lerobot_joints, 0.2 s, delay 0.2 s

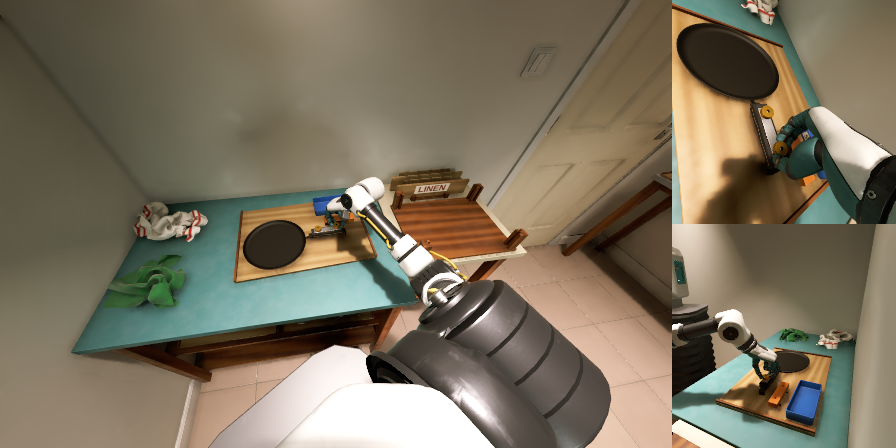R joints 13 37 93 47 -69 -17, 497 -409 875, -1 -1 -100, 95 31 -1, 17, tips 15 32 124, 23 64 125, 6 64 124, -10 43 56, -22 41 51. Torso joints 392. Base. Head -38 47. Camera 60 -56 1493, 53 -42 -74, -62 -79 1
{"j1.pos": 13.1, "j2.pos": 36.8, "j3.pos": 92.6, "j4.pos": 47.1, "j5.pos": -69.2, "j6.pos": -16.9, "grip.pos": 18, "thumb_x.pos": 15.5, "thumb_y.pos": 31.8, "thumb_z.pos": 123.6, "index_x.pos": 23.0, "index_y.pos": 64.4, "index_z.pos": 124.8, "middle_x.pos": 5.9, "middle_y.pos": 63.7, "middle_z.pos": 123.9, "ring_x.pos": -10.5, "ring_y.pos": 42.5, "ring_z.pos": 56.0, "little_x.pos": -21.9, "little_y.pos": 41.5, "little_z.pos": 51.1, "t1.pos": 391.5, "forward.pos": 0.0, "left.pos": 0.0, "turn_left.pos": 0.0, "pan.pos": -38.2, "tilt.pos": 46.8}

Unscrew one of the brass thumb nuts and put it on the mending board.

{"j1.pos": 30.5, "j2.pos": 35.7, "j3.pos": 69.8, "j4.pos": 66.7, "j5.pos": -91.1, "j6.pos": -70.1, "grip.pos": 2, "thumb_x.pos": 17.2, "thumb_y.pos": 45.5, "thumb_z.pos": 119.3, "index_x.pos": 22.3, "index_y.pos": 58.8, "index_z.pos": 123.4, "middle_x.pos": 6.0, "middle_y.pos": 59.8, "middle_z.pos": 122.6, "ring_x.pos": -10.2, "ring_y.pos": 42.4, "ring_z.pos": 56.1, "little_x.pos": -21.3, "little_y.pos": 40.7, "little_z.pos": 51.4, "t1.pos": 391.4, "forward.pos": 0.0, "left.pos": 0.1, "turn_left.pos": 0.0, "pan.pos": -38.1, "tilt.pos": 46.8}
